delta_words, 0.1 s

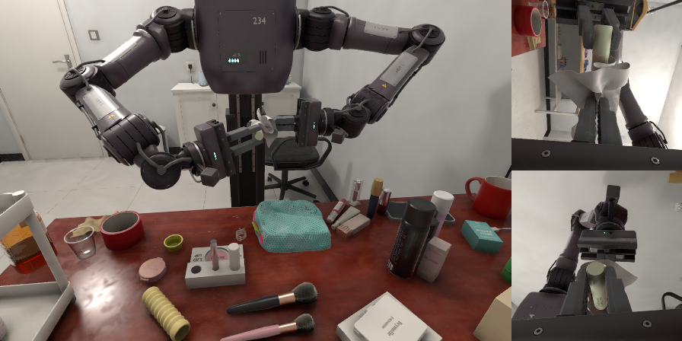R -2 180 527, 85 -16 51, 18 98 2, 18. L 29 178 602, -100 0 -8, 0 -100 -1, 3. Base. Camera 428, 0 45 89, 100 1 0

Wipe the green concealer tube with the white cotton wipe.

R up 1 away 3 tipaway 0 close 18 L away 3 tipaway 0 open 3 B500500500
